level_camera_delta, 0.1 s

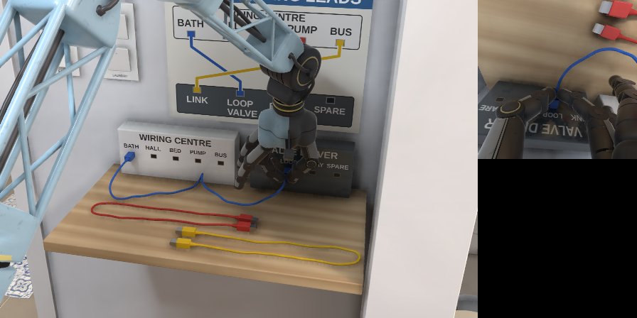R 100 559 1069, 3 96 29, -100 0 9, 0, tips 0 -14 176, 30 94 176, 0 9 178, -30 94 176. Camera 626, 0 44 90, 100 -1 0

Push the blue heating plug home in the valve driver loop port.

R500498499500500500499t500501498i500515492m500497497r500514492
